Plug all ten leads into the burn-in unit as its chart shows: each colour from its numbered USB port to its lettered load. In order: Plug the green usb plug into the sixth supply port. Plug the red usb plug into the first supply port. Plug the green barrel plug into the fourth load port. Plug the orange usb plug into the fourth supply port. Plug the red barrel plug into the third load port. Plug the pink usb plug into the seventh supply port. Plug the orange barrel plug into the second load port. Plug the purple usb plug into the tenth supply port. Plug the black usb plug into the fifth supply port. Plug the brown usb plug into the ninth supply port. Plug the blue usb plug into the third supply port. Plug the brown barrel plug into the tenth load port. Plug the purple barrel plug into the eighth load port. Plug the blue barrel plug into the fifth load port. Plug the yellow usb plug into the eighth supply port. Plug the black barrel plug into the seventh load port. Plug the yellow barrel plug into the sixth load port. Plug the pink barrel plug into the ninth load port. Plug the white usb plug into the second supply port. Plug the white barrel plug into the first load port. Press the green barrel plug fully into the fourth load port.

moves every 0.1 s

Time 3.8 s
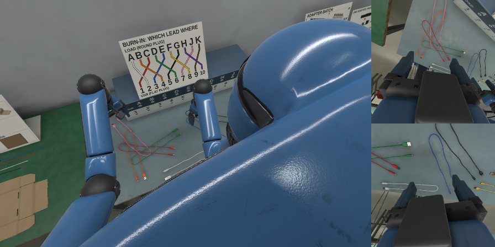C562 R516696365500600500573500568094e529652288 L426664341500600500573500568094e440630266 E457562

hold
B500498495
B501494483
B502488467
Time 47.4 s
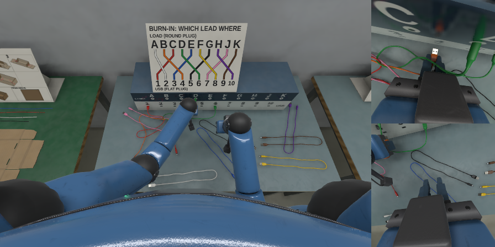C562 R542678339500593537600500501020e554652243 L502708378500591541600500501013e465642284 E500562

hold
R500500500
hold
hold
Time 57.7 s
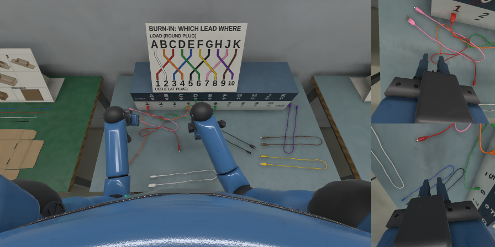C562 R513686334502600507481494598020e547651262 L434692353501593538600499500026e445652254 E500562

R485505498495470499500 L477502473
R485505498496471500500 L485501476
R485505497496471500500 L492501481
R486505497496470500500 L497500489
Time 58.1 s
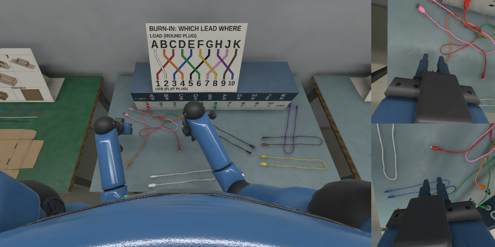C562 R507688333501600501444500583020e544650265 L428692344501593538600499500026e446652245 E500562

R486505498496470501500
R486506498495470501500
R485506498495470501500
R485506498495471502500
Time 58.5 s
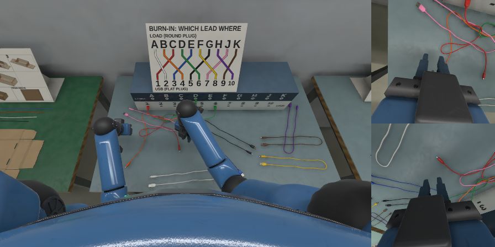C562 R500691332501600493410504544020e541648269 L428692343501593537600499500026e447652244 E500562

R486506498495471503500
R487507497494471503500
R487508497494471503500
R484510498493472503500
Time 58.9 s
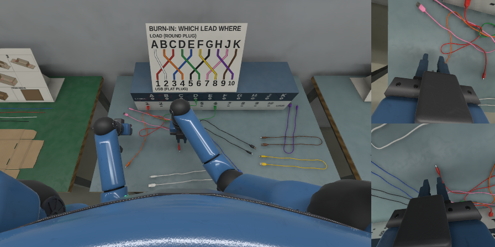C562 R494695331502599485400502501020e537647273 L428692343501593537600499500026e446652245 E500562

R483513498493475503500
R487516498494485501500
R491516498496495500500
R495509499499499500500
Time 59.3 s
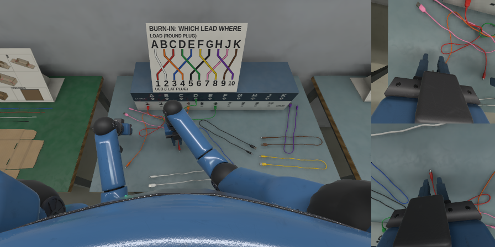C562 R489701330504597477402500481020e533644278 L428692343501593537600499500026e447652244 E500562

hold
hold
R502507500
R504514500
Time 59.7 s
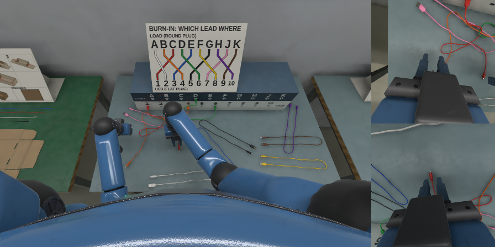C562 R489704330504597478402500481020e532644278 L428692343501593537600499500026e446652245 E500562

R504518500500501500500
R504518500
R503515500
R503513500
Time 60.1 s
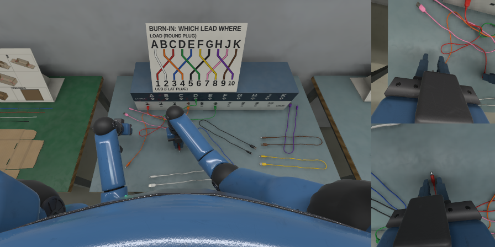C562 R491711330504597478402500482020e533644278 L428692343501593537600499500026e446652245 E500562

R501511500
R500509500
R499507500
R500505500
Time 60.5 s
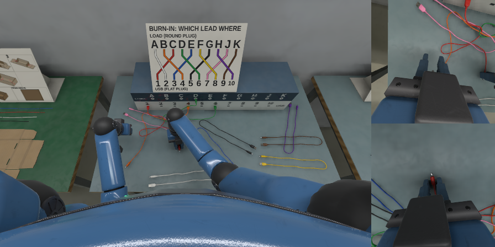C562 R491715330504597478402500482020e533644278 L428692343501593537600499500026e447652245 E500562

R500503500
hold
hold
R500502500500500500479
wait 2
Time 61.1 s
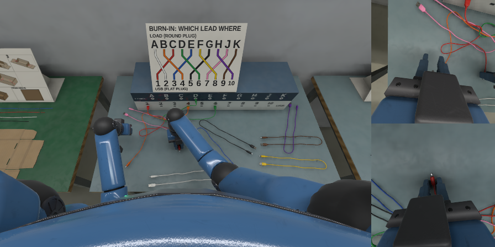C562 R491715331504597478402500482020e533644279 L428692343501593537600499500026e446652245 E500562

hold
hold
hold
hold
hold
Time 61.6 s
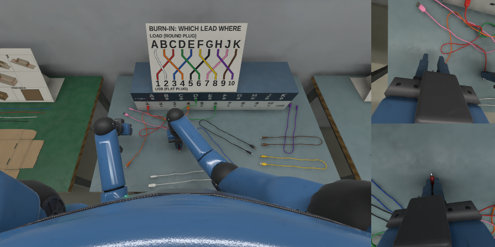C562 R491715331504597478402500482008e533644279 L428692343501593537600499500026e446652245 E500562

R501491501 L501500489500499500495
R501479503500502500500 L501500478499497500500
R501474507502511498500 L500500477497488496500
R501475509504521496500 L500500482495478493500
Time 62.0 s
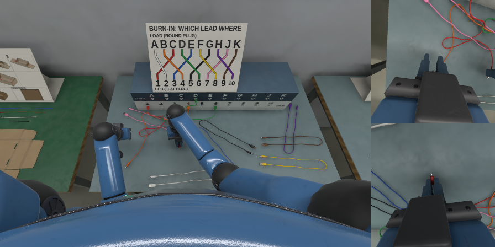C562 R491708332503598479401501489008e533644278 L428692336500593535600497509021e448651239 E500562

R501479510504526495500 L500501487494473492500
R501485510504528495500 L501502490493472493500
R501488510505529495500 L501501491493471493500
R501488509505528496500 L500501491494471494500
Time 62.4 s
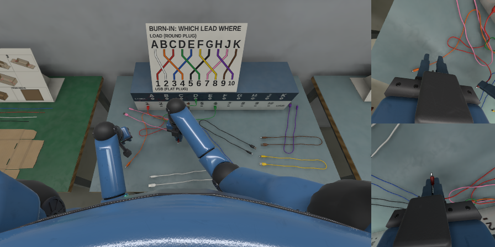C562 R492700336503599485405508531008e534644278 L428693331497597526586489550021e448651239 E500562

R501488509505528496500 L500501490495471495500
R501488510505529497500 L500501489495471496500
R501489511504529497500 L500501490495471496500
R501489511504529498500 L500502490495471496500
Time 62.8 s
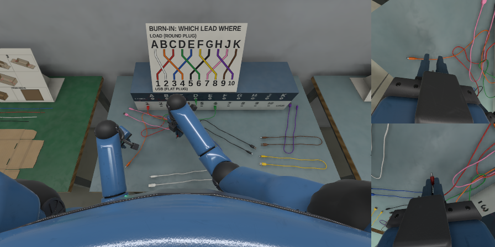C562 R492696340502599490425508565008e533644280 L428693327495598518560489579021e447651240 E500562

R501490512505529498500 L500502490495471497500
R501491512505529498500 L501502490495470499500
R501490512504529499500 L501502490495470499500
R501490512504529500500 L500502490495470500500
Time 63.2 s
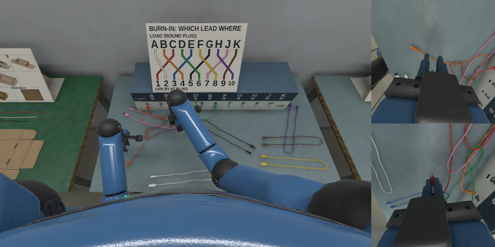C562 R492691346502600496465504594008e533643281 L429694322493600506513495599021e447652241 E500562

R501492513505529500500 L500502490496470501500
R501493513505529500500 L500502491496471501500
R501492513504529500500 L501503491496471502500
R501493514504529501500 L501503491497471503500
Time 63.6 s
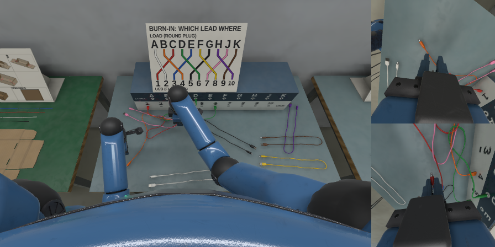C562 R493688351501600502504498600008e532642283 L428695318491600497474500596021e447652243 E500562

R501494514505529502500 L500503490498470504500
R501494514505528502500 L500503490499470504500
R501494514504529502500 L500504489499471505500
R501496514504529503500 L500505489499473505500
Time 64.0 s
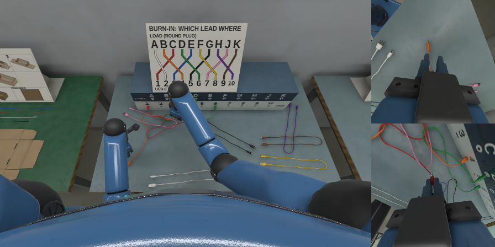C562 R493685358501600509552492585008e532641285 L429697313487598488430499571021e446652242 E500562

R501496515504529504500 L501509489498481503500
R501497516504529504500 L501513489496490501500
R501498515504528504500 L500509493
R501499515505528505500
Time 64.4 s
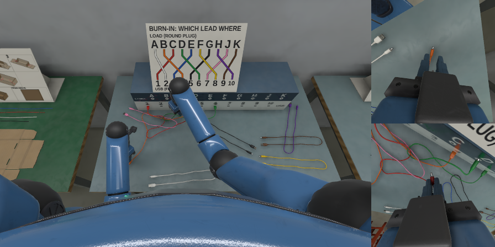C562 R493684365500599514583492555008e531640288 L429701309487598482418499557021e447652241 E500562

R501500515505529505500
R501501516504528505500
R500503518504527506500
R500505520503524506500
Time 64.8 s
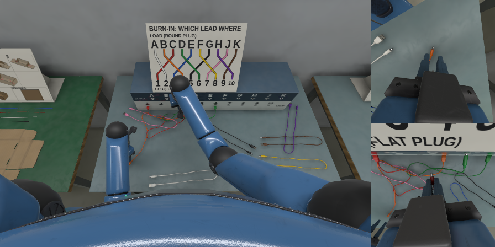C562 R494685373500598521599497514008e531638291 L429701309487598482418499557021e447652241 E500562

R501507520502515504500
R501508517
R500505510501501500500
hold
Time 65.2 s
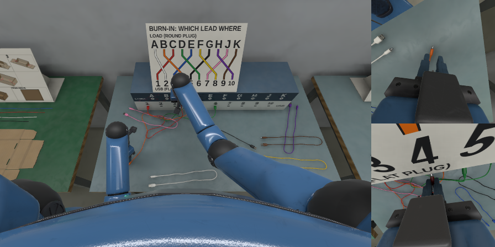C562 R494688380500597522600500500008e530635295 L429701309487598482418499557021e447652240 E500562

hold
hold
hold
hold
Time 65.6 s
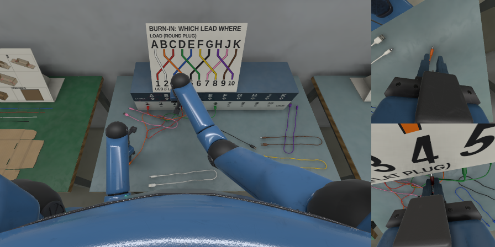C562 R494687380500597523600500500008e530635295 L429701309487598482418499557021e447652241 E500562

hold
R499500500
hold
hold
R500499500
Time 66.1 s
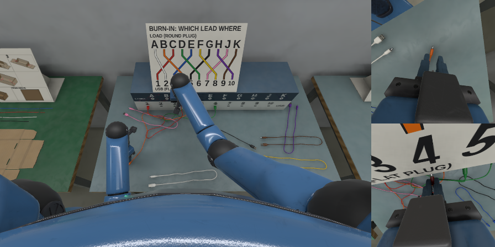C562 R494688380500597523600500500008e530635295 L429701309487598482418500557021e447652241 E500562

hold
R500499501
R499499503499500500500
R499499505
R500500505
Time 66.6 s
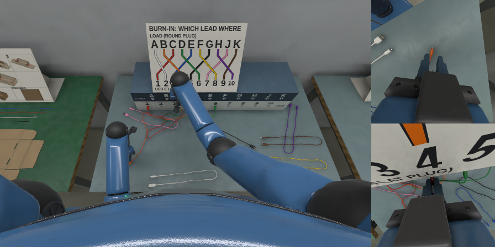C562 R493687381500598522600500500008e529634297 L429701309487598482418499557021e447652241 E500562

R501500504
R500500504
R500500505
R500500506
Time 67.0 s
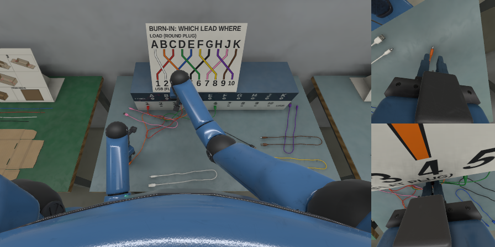C562 R493687383500598522600500500008e529632299 L429701309487598482418499557021e447652241 E500562

R500500507
R500500508
R500500510
R500500511
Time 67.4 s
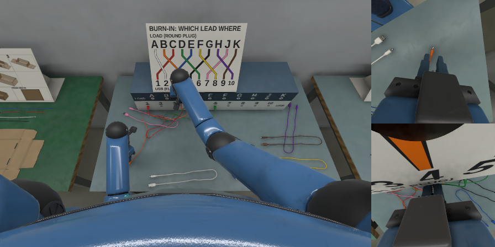C562 R493687384500598521600500500008e528631301 L429701310487598482418499557021e447652241 E500562

R500500507
R500500504
R500500502
R500500499
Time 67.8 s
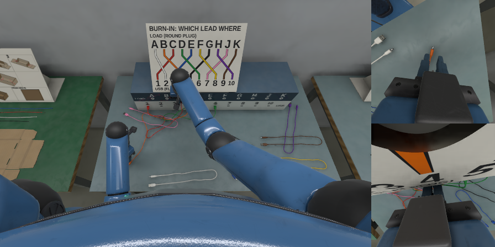C562 R493687385500598521600500500008e528631300 L429701309487598482418499557021e447652241 E500562

R500499498
R500499497
hold
hold
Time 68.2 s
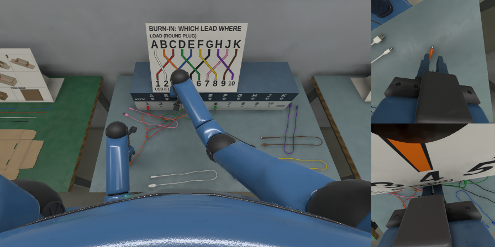C562 R493687383500598522600500500008e529632298 L429701309487598482418500557021e447652240 E500562

R500499499
R500499499500500500500
hold
hold
